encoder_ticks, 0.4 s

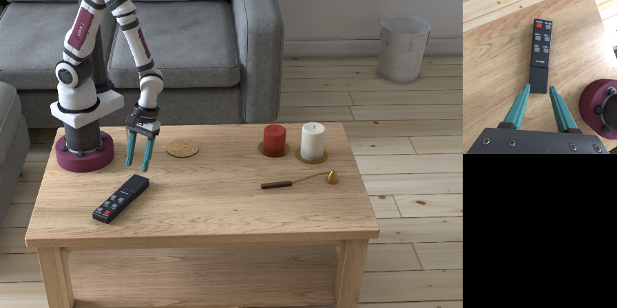R joints -18 19 142 157 -34 130, 229 9 77, -2 -27 -96, -97 -24 9, 41. Camera 1428 -952 1147, -55 62 -56, 74 67 1
1845,2260,3664,3837,1665,3532,41

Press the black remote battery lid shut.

1845,2198,3656,3910,1588,3489,48
